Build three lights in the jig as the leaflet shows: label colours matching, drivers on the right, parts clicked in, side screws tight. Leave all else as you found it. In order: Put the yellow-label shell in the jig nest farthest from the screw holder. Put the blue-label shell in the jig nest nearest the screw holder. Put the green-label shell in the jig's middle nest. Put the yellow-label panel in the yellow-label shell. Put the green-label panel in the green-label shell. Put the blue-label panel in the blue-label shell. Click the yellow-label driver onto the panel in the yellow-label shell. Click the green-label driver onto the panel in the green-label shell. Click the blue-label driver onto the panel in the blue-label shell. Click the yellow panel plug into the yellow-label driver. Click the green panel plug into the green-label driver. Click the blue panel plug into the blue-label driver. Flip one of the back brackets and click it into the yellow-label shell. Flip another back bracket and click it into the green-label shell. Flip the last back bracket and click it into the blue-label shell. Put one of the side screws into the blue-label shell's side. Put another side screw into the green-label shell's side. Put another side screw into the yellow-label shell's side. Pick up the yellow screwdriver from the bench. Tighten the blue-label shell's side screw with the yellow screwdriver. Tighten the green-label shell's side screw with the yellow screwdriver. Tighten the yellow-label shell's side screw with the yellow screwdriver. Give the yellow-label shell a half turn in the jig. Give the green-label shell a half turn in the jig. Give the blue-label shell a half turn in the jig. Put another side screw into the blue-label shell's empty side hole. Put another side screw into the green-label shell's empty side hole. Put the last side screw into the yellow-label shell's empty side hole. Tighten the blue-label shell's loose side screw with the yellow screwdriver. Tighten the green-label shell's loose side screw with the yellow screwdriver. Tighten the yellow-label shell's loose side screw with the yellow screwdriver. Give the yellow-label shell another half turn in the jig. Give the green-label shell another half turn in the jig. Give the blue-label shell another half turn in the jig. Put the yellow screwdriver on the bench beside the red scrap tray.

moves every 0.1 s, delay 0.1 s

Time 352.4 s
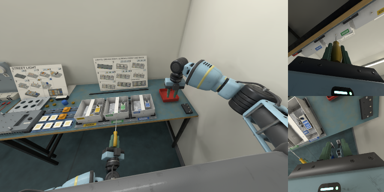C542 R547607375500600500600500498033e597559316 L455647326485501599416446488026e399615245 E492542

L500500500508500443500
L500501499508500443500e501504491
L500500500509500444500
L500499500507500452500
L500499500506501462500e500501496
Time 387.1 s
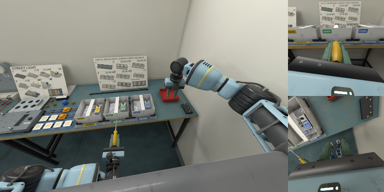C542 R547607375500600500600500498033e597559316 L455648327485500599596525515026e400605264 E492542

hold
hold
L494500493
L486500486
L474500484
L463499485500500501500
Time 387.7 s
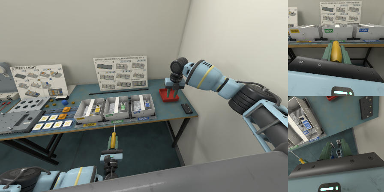C542 R547607375500600500600500498033e597559316 L452648323485500599596525515026e397605262 E492542

L454500486e468481485
L448500488e467477484
L445499492e468476482
L445500495e471476482
L450500499e477478485
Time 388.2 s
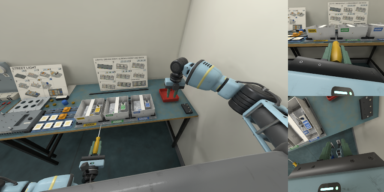C542 R547607375500600500600500498033e597559316 L427648317485500599596525514026e380595253 E492542

L456500504e482481488
L467500507e488487493
L477500509500500501500
L488499507
hold
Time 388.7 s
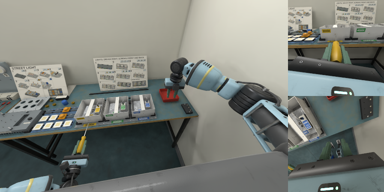C542 R547607375500600499600500498033e597559316 L406647318485500599596526514026e372586247 E492542

hold
hold
hold
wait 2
L502500499503500475500
L503499498507500451500
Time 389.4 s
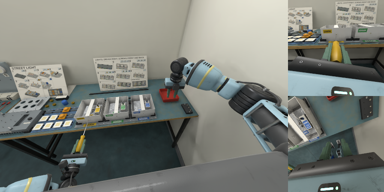C542 R547607375500600500600500498033e597559316 L406647319485500599598512515026e371586246 E492542

L501499498508500442500e500502494
L500499499508500442500
L500499500508500442500
L500501500508500441500e500503495
L500500500508500441500
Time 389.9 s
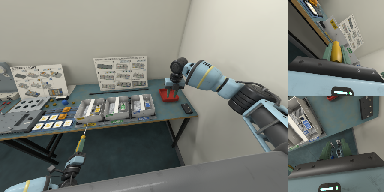C542 R547608375500600499600500498033e597559316 L406647319485500599564424510026e371587243 E492542

L500500500508500442500
L500500500508500442500e500502495
L500500500508500442500
L500499500508500441500
L500500500508500441500e499502496
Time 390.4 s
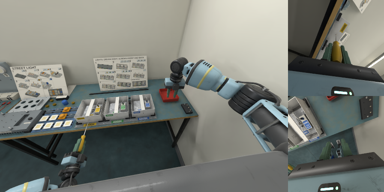C542 R547607375500600500600500498033e597559316 L406647319485501599461408495026e371588241 E492542

L500500500509500442500
L500500500509500442500
L500499500508500441500e500500496
L500500500508500443500
L500500500507500452500
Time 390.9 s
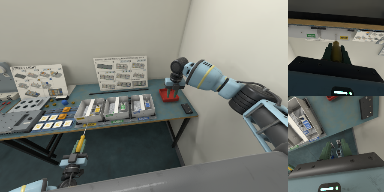C542 R547607375500600500600500498033e597559317 L406647319485500599401494485026e371589238 E492542

L500501499505501462500
L500499500504501474500
L500499500502500484500
L500500500501500493500e500499503
hold
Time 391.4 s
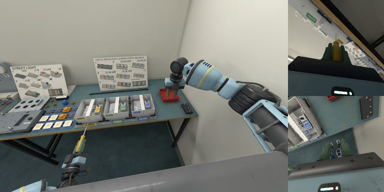C542 R547607375500600500600500498033e597559316 L406647319486501599412546487026e371590236 E492542

L500500501500500500500
hold
hold
L499500505
L498500510
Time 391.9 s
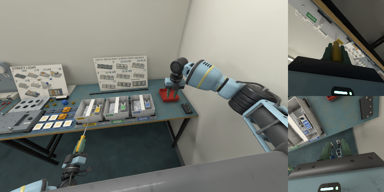C542 R547607375500600500600500498033e597559316 L406647320486500599412547487026e371590237 E492542

L499500509
L500500507
L499500506
L498499506
hold
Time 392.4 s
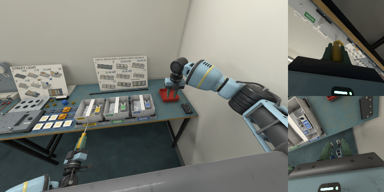C542 R547607375500600500600500498033e597559316 L405647323486500599412547487026e372590238 E492542

L500499502
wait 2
L501500498
L501500496
L500500497
L499499501
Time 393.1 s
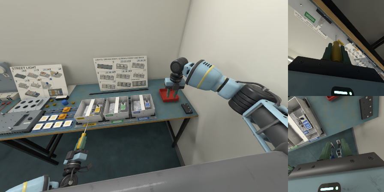C542 R547607375500600500600500498033e597559316 L406647323486500599412547487026e372590238 E492542

L499499505
L499500506
L499500504
hold
hold
L500500500
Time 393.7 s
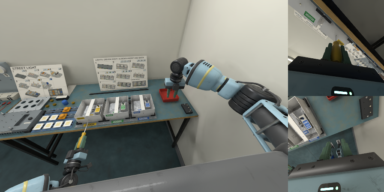C542 R547607375500600500600500498033e597559317 L405647324486500599412547488026e372590239 E492542

L500500497
hold
L500500500
L499500503
L499500505
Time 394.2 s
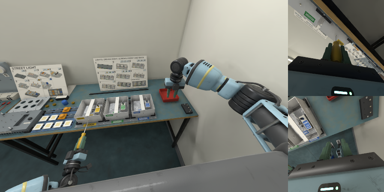C542 R547607375500600500600500498033e597559316 L405647323486500599412547487026e371590238 E492542

L500500504
hold
hold
L499499504496500524500e500497505
L499499504493500549500e499496508
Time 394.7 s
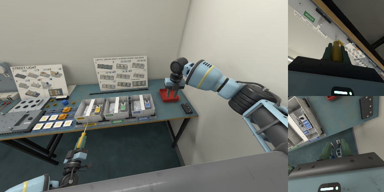C542 R547607375500600500600500498033e597559317 L405647324486500599412547487026e372591238 E492542

L499499504492500558500e500497508
L500500504492500559500e500498507
L500499504491500559500e500497507
L500499504491500560500e500497507
L499499504491500560500e500497507
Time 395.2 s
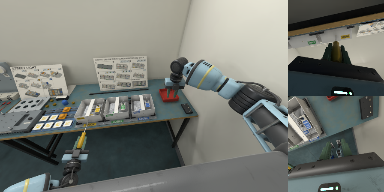C542 R547607375500600500600500498033e597559317 L405647324485500599414450487026e371589241 E492542

L499500504492500560500e501497507
L500500504492500559500e501498508
L500499505491500559500e501497508
L500499505491500560500e501497508
L499499504492500560500e501497508
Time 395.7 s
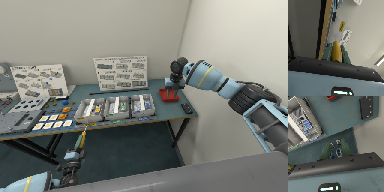C542 R547607375500600500600500498033e597559317 L405647324485500599517402503026e372587245 E492542

L499500504492500559500e501497508
L500499505492500559500e501497509
L500499505491499560500e501496509
L500499505492500560500e501496509
L499499504492500560500e501496509
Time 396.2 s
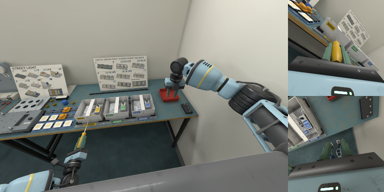C542 R547607375500600500600500498033e597559317 L405647324485500599591461514026e372586248 E492542

L499499505492500559500e501496509
L500499505492500559500e502496509
L500499505492500560500e502495510
L500499505492500560500e502495511
L499499505492500560500e502495511
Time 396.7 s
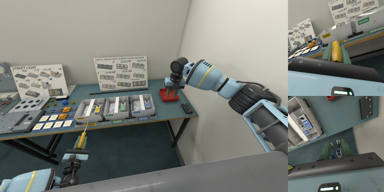C542 R547607375500600500600500498033e597559317 L405647324485500599575565511026e373584253 E492542

L499499505492500560500e503494511
L500499505492500560500e503494512
L500499505492500560500e503494512
L500499504493500555500e503495511
L500498500495500535500e501496504
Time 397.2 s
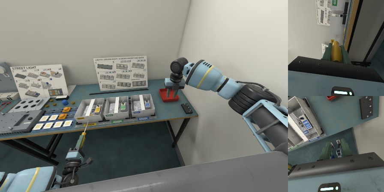C542 R547607375500600500600500498033e597559317 L405647324486500599465594495026e374581259 E492542

L501499496499500509500e497501493
L502501490503501480500e493509477
L502503486506501457500
L500500490508500446500
L500499497508500444500
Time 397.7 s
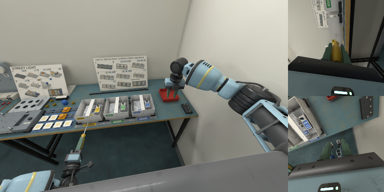C542 R547607375500600500600500498033e597559316 L406647320486500599477597496026e372584252 E492542

L500500500508500444500
L500500500508500444500e499503495
L500500499508500445500
L500499500508500445500
L500499500508500445500e500502494
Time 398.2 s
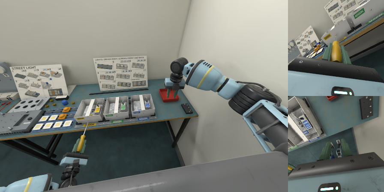C542 R547607375500600500600500498033e597559316 L406647319485499599579560512026e371586246 E492542

L500500500508500444500
L500500500508500444500
L500501500507500444500e499502495
L500500500508501444500
L500499500508500445500
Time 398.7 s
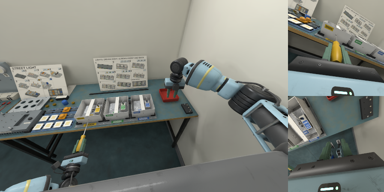C542 R547607375500600500600500498033e597559316 L406647320485500599594469514026e371587244 E492542

L499500500508500445500e499501495
L500500500508500444500
L500500500507500444500
L500500500507500444500e499500495
L500500500508500444500
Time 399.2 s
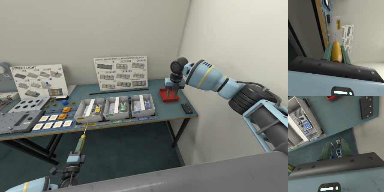C542 R547607375500600500600500498033e597559316 L406647319485500599520402503026e371589240 E492542

L500500500508500445500
L500500499508500444500e500501496
L500500500508500444500
L500500500508500445500
L500501499508501444500e500502496
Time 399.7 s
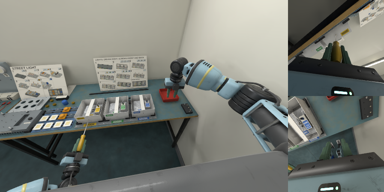C542 R547607375500600500600500498033e597559317 L406647320485500599426434489026e371590238 E492542

L500499500508501444500
L500499501508500446500
L501500500506500453500
L501500500505500463500e500500499
L500499500504500475500
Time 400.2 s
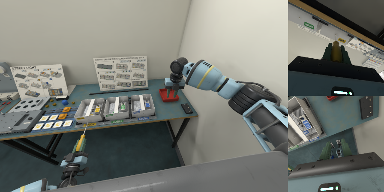C542 R547607375500600500600500498033e597559316 L406647320486501599405528486026e371591235 E492542

L500499500503500484500
L500501499501500492500
hold
hold
hold
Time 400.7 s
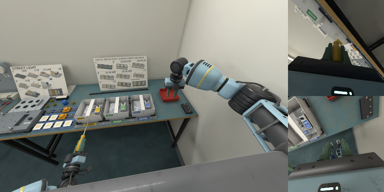C542 R547607375500600500600500498033e597559316 L406647320486500599416553488026e371591235 E492542

hold
L499499506
L498499511
L498499510
L499500506
L499500505
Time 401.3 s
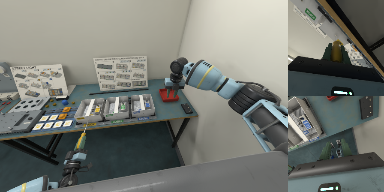C542 R547607375500600500600500498033e597559316 L405647323486500599416553488026e372591236 E492542

L499500506
hold
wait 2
L500500500
L500499498
L501500498
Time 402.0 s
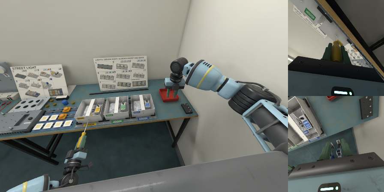C542 R547607375500600500600500498033e597559317 L405647324486500599416553488026e372591237 E492542

L501500499
L500500503
L499500505
L499500504
hold
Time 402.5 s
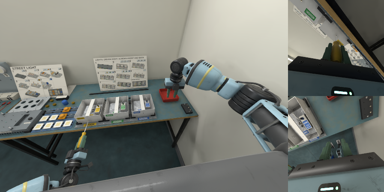C542 R547607375500600500600500498033e597559317 L405647324486500599416553488026e372591237 E492542

hold
L499500504496500525500e499497506
L499499504493500549500e499496508
L499499505491500559500e499496507
L499499505491500560500e499497506
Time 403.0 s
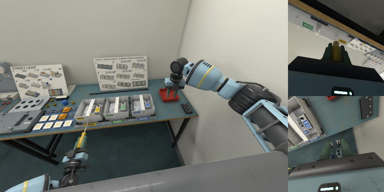C542 R547607375500600500600500498033e597559317 L405647324486500599401509486026e372591238 E492542

L499499505491500560500e500497507
L499499505492500560500e500497507
L499499505492500560500e500497507
L499499505492500560500e500498508
L499499505492500560500e501497508
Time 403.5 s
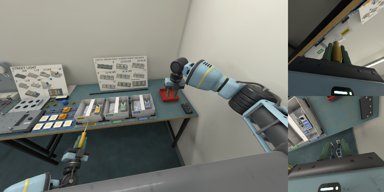C542 R547607375500600500600500498033e597559317 L405647324485500599449414493026e372589241 E492542

L499499505491500561500e501497508
L500499505491500561500e501497508
L500499505492500560500e501498508
L500499505492500559500e501497508
L500499505492500560500e501497509
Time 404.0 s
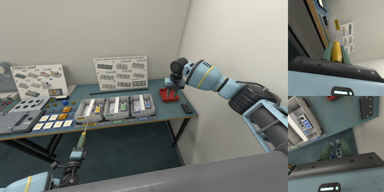C542 R547607375500600500600500498033e597559317 L405647324485500599554417509026e372588244 E492542

L500499505492500560500e501497509
L500499505492500560500e501496508
L500499505491500560500e501495508
L499499505491501560500e500495509
L499499505492501560500e500496509
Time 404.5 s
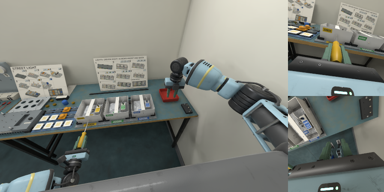C542 R547607375500600500600500498033e597559317 L405647325485500599598513515026e372586248 E492542

L500499505492500560500e501496510
L500499505492500560500e502495510
L500499505491500561500e502494510
L500499505492500561500e502495510
L500499505492500560500e502495510
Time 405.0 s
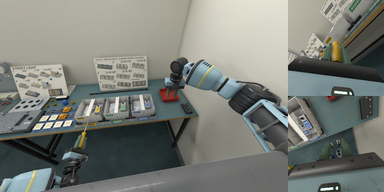C542 R547607375500600500600500498033e597559317 L405647324485500599531595505026e373584253 E492542

L500499505492501560500e502494511
L500498504492500556500e502494511
L500499501495500536500
L501499496499501510500
L502500490503501480500
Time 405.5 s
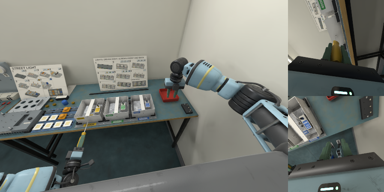C542 R547607375500600500600500498033e597559316 L405647324486500599448585492026e373582257 E492542

L502502486506500456500e495509480
L501501491508500446500e496509480
L500500497508500445500e498505487
L500499500508500445500
L500501500507500445500
